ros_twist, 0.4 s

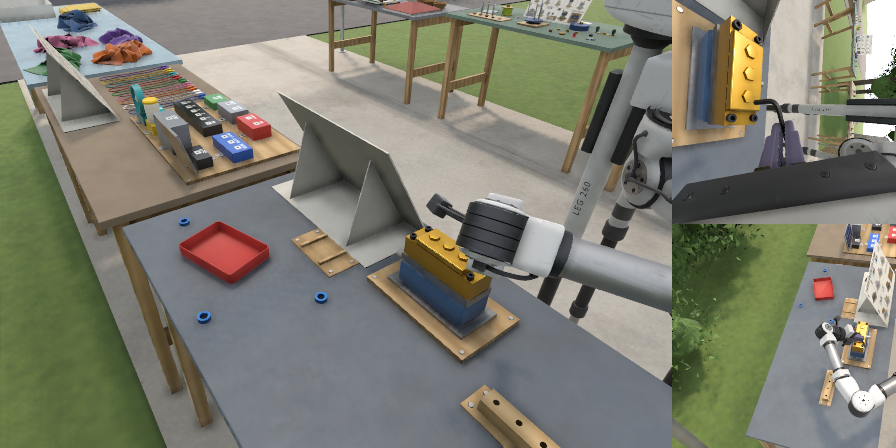R 533 -104 206, -72 -37 -58, -52 -26 81, 5. Base. Camera 1080 206 639, -48 -66 -58, -81 59 0

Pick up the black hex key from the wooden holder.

twist: {linear: {x: -0.055, y: 0.040, z: -0.044}, angular: {x: -0.07, y: 0.14, z: 0.09}}
gripper: {position: 0.000}
cmd_vel: {linear: {x: 0.000, y: 0.000}, angular: {z: 0.000}}
